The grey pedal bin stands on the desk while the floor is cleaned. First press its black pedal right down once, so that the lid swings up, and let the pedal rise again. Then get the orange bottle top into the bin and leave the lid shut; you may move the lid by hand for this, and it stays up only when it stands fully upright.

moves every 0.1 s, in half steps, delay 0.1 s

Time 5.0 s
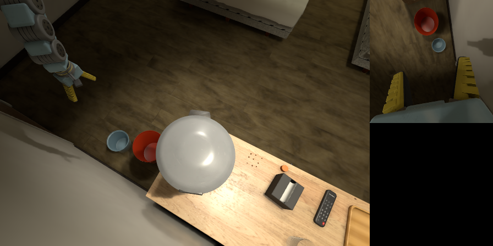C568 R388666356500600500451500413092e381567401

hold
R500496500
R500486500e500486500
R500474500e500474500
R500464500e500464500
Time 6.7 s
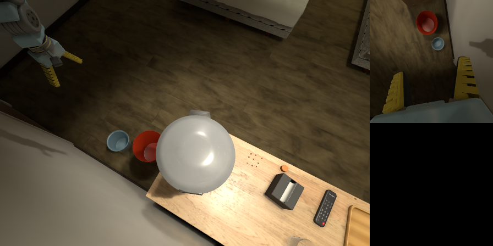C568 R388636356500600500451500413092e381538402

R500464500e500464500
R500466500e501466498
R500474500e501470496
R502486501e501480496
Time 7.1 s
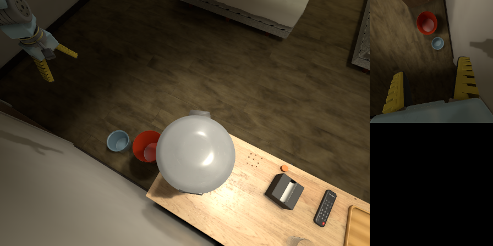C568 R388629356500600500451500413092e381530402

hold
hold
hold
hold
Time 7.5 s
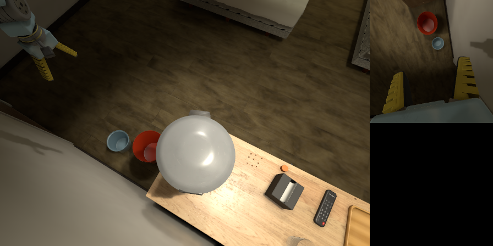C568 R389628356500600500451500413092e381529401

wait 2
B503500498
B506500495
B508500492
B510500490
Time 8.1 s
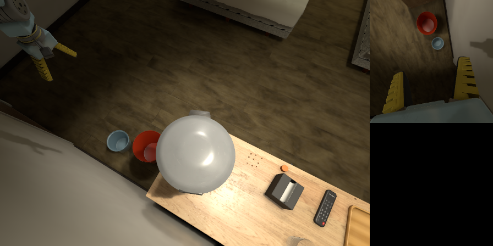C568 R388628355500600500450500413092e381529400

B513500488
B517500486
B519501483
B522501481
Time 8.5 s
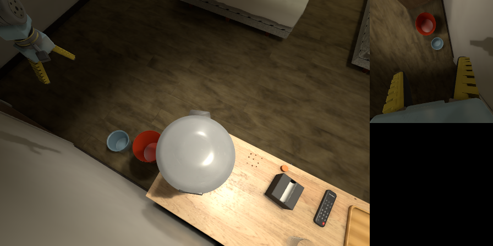C568 R387628351500600500447500415092e382529397

B525501479
B528502477
B530503474
B533504472
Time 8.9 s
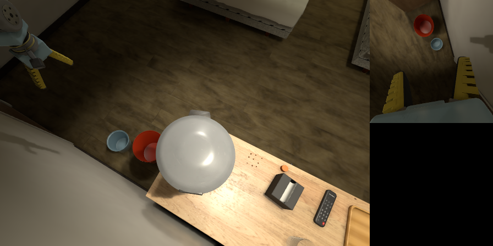C568 R386628345500600500441500419092e384529391

B536505470
B539506469
B542507467
B545509465
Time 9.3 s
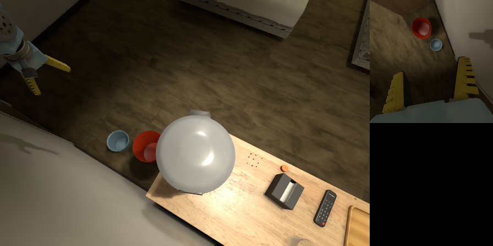C568 R385628339500600500434500425092e388529384

B547511463
B549512462
B552515461
B554518459
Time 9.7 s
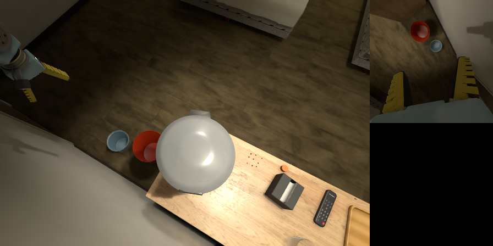C568 R385628331500600500426500433092e393529376

B556520457
B558522456
B559525456
B560529455
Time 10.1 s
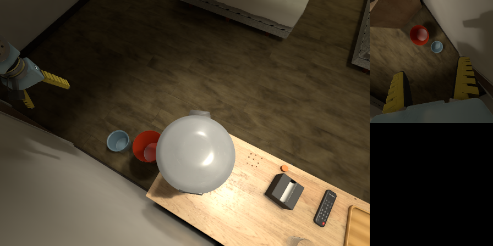C568 R387628324500600500417500443092e402529367

B561532453
B561534452
B561537452
B561540452
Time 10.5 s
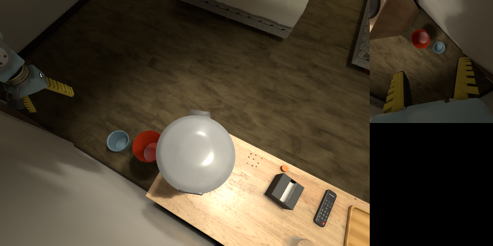C568 R392628319500600500410500456092e413529360

B560543452
B558546451
B557548451
B556550451
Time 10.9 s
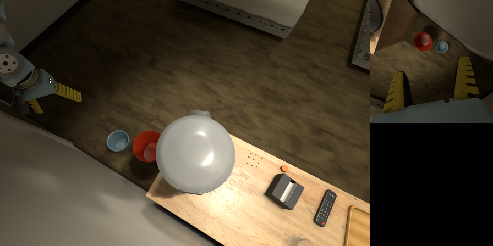C568 R400628317500600500405500470092e427529355

B554553451
B551554451
B549555451
B546556452
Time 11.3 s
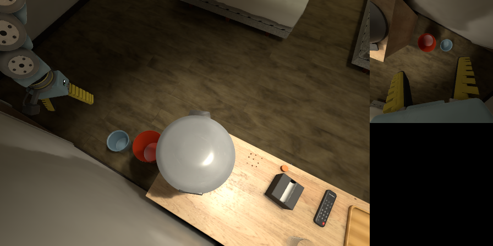C568 R410628318500600500401500485092e443529352

B542557452
B539557453
B537557454
B534557455
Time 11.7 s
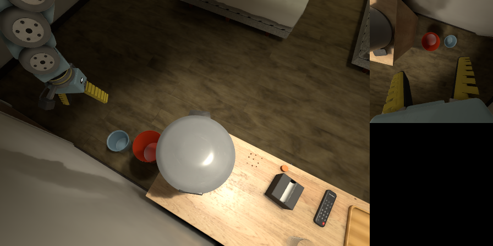C568 R422628321500600500400500499092e460529351

B531556456
B527555457
B524554458
B522551459
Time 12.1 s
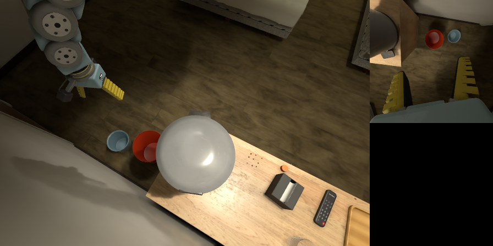C568 R435628327500600500401500513092e476529351

B519549461
B516548463
B515546464
B513543466
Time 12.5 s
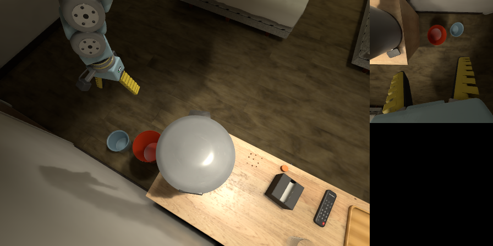C568 R447628334500600500403500525092e491529353

B510540467
B508538469
B507535471
B506532474
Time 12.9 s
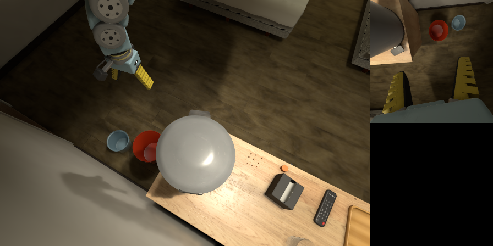C568 R458628341500600500406500534092e503529356

B504529476
B503526478
B503523479
B502521482
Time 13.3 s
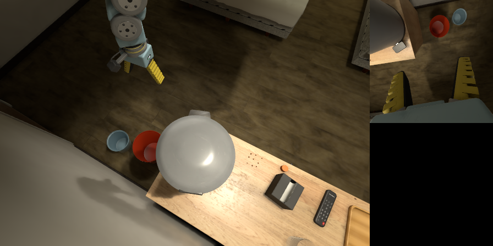C568 R466628346500600500409500541092e511529358

B501518484
B501515487
B501513489
B501510491
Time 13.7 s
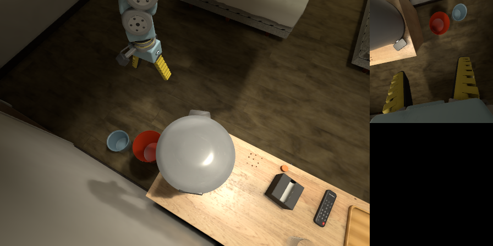C568 R471628350500600500411500545092e517529360

B500507493
B500504496
hold
hold
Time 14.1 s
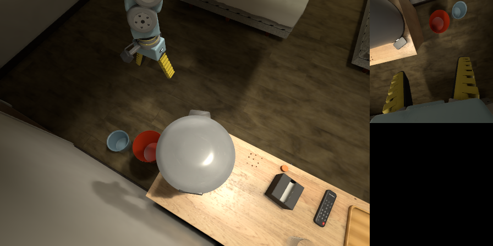C568 R473628352500600500412500547092e519529360

hold
hold
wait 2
R499500496498502499500
R497500489496506499500
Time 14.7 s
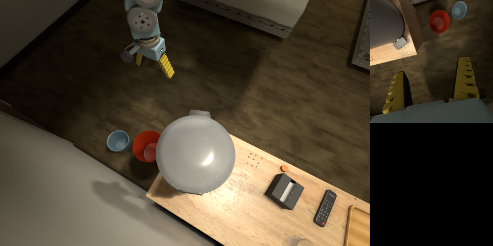C568 R473628352500600500412500547092e518529361

R495498484494508500500
R493496481492508500500
R492496479490512497500
R491496474489514496500
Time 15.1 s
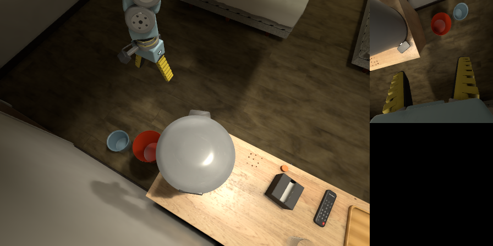C568 R472628348501600495415503552092e517530361

R490498470486516498500e494514513
R488498469486520498500e495520515
R489498467485522495500
R488498469483524493500
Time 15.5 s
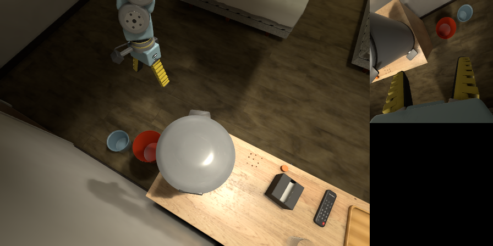C568 R470627341502599485423511563092e515533363

R488498471481526492500
R488502471480526492500e493530523
R490504472480528490500e495538524
R491504476481530488500e494536521
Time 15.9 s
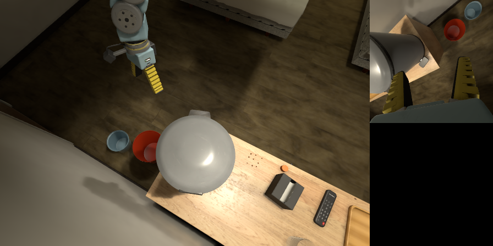C568 R467627335504596471438525574092e513538367

R489508480479532485500
R492512485480534483500
R495516490482534482500
R499524496483536480500
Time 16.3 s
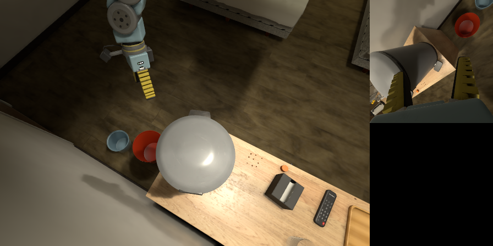C568 R465629331506590456462543582092e511546371

R502530501484536478500e510570528
R504534507484534476500e517584528
R510538509485536474500e515574526
R511542512487536475500e516566524
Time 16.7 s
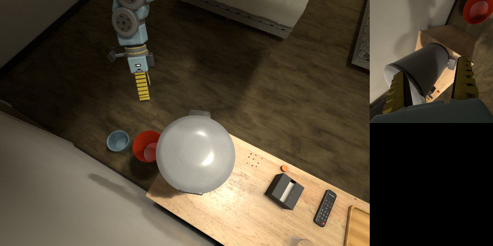C568 R466636331508582444493557582092e513561376

R514546517489534474500e518568518
R518548516489534474500e519570518
R518548518489532476500e528568517
R519548520489532476500e528568517
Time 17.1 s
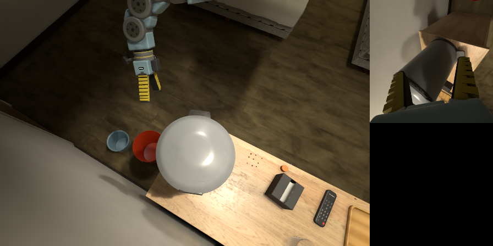C568 R469645335508575435527561574092e517575380

R521546519490530478500e531568514
R516540522491528483500e536564513
R517538520490526484500e538562512
R516532524491524487500e538556512
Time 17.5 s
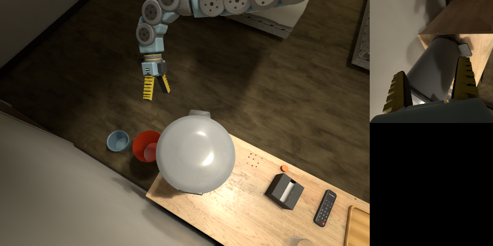C568 R474655339505569427552560560092e524589384

R516526524492522491500e543554511
R518522522494520494500e543552511
R518520524495516494500e541542508
R523518522495514494500
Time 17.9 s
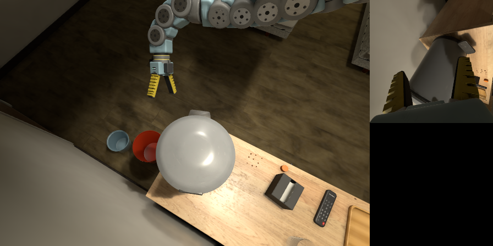C568 R477660345497565424565559548092e533600386

R521512521497512495500
R525514520497510495500
R523510515499508498500
R524508518501504498500
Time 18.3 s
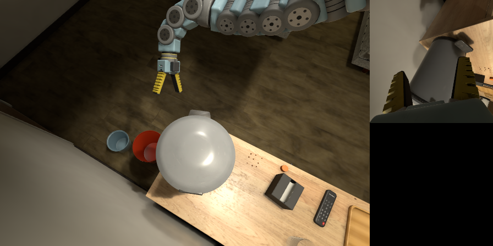C568 R482663349493563423571558541092e541606388

R525508514499504496500
R521504513
R518502510501502498500
R515502507
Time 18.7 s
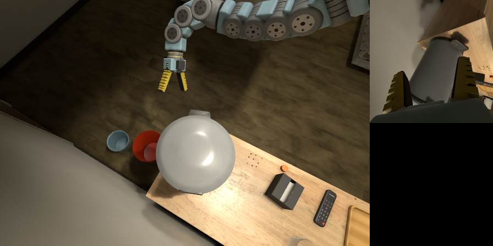C568 R487665352492564424573556539092e547610388

R513504504501500498500
R509502505
R506500502501500498500
Re501492509
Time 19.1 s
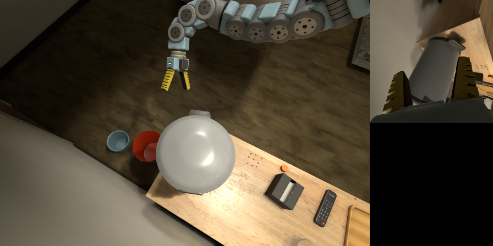C568 R490665353492565424574555539092e549611389

Re501492509
Re500490508
hold
R498500499501500502460
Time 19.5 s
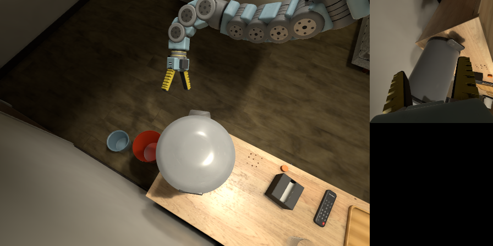C568 R490665353493565424574554539092e549610390

R513522479505496510460
R534548452511490520460
R545562436515488527460
R548566433514486529460
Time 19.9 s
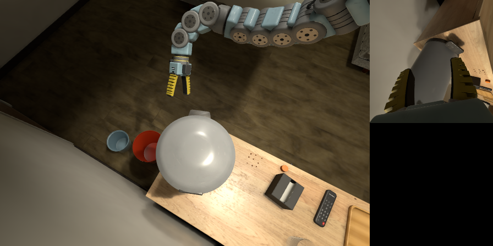C568 R494672347490568427566559546056e558618382

R548566431513486531460
R546566432515486532465
R547568435516488530500
R545566434514488529500
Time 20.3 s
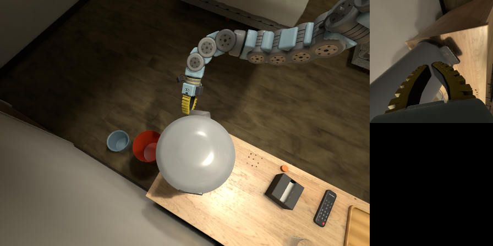C568 R505686332482573434546566560000e574629370

R538570443513490527500
R527572454511492520500
R516572469507496512500
R504566480
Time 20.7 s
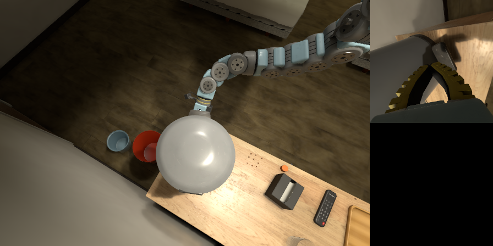C568 R512702320475575438530567568000e582636361

R500554494
R500538500
R499530502
R500532500
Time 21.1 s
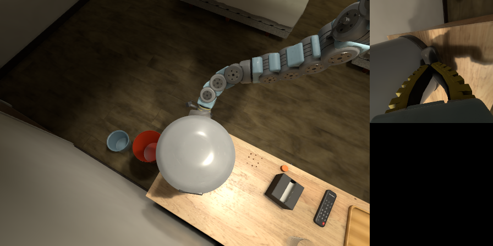C568 R512712319474574438529567568000e579637359

R502540501
R501542502
R501532502
R501520502
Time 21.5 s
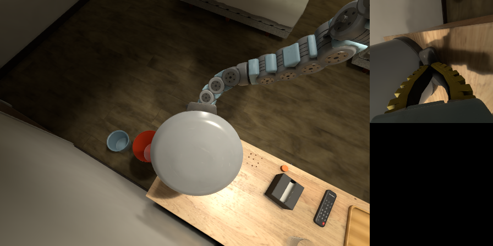C568 R512718318474574438529567568000e576638358

hold
hold
hold
R499486502
